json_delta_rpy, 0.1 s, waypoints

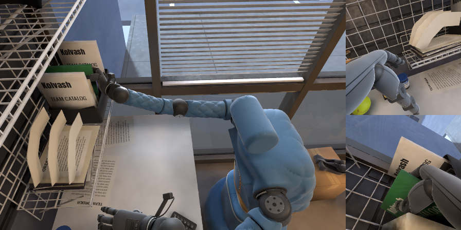R 916 -285 1173, 98 0 21, 3 -99 -13, 27, tips 17 24 123, 25 68 125, 6 67 124, -14 67 121. L 693 269 1015, 34 -42 -84, -93 -3 -36, 96, tips 17 13 122, 29 -106 123, 6 -107 125, -18 -107 121. Camera 534 515 1758, -3 -67 -74, -100 4 0

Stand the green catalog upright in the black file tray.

{"right": {"position": {"x": -11.5, "y": 0.5, "z": -0.4}, "rotation": {"roll": 0.2, "pitch": -0.4, "yaw": -0.3}, "thumb": {"thumb_x": -0.6, "thumb_y": 1.2, "thumb_z": 0.1}, "index": {"index_x": 0.4, "index_y": 0.7, "index_z": -0.3}, "middle": {"middle_x": 0.0, "middle_y": 1.5, "middle_z": 0.0}, "ring": {"ring_x": 0.3, "ring_y": 1.6, "ring_z": 0.0}}, "left": {"position": {"x": 0.7, "y": 0.0, "z": -0.1}, "rotation": {"roll": 0.4, "pitch": 0.1, "yaw": 0.1}, "thumb": {"thumb_x": -0.1, "thumb_y": 0.1, "thumb_z": 0.0}, "middle": {"middle_x": 0.0, "middle_y": 0.1, "middle_z": 0.0}}}
